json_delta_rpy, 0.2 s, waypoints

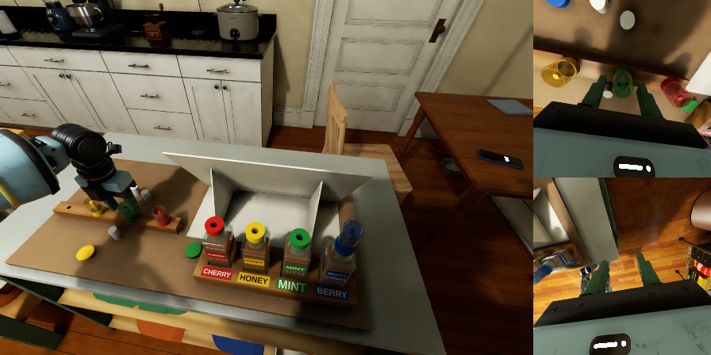R 360 -442 321, 0 0 -100, -17 -98 0, 49. L 542 375 89, -2 0 -100, -20 -98 0, 54. Base. Head -1 45. Camera 165 -1 573, 71 -1 -71, -2 -100 0

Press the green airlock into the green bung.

{"right": {"position": {"x": -0.2, "y": 0.2, "z": 0.2}}, "left": {"position": {"x": 0.4, "y": -0.8, "z": -12.4}, "rotation": {"roll": 0.0, "pitch": -0.2, "yaw": 0.0}, "grip": 0.17}}
